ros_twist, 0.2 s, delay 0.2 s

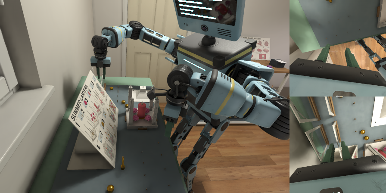R 562 -329 1048, 0 0 -100, -93 37 0, 22. L 483 280 1092, 0 0 -100, -76 -65 0, 47. Base. Camera 827 648 1514, -45 -73 -51, -88 47 8

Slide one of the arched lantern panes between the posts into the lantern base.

right_twist: {linear: {x: 0.002, y: -0.001, z: -0.137}, angular: {x: 0.00, y: 0.00, z: 0.00}}
right_gripper: {position: 0.022}
left_twist: {linear: {x: 0.000, y: 0.000, z: 0.000}, angular: {x: 0.00, y: 0.00, z: 0.00}}
left_gripper: {position: 0.047}
cmd_vel: {linear: {x: 0.000, y: 0.000}, angular: {z: 0.00}}
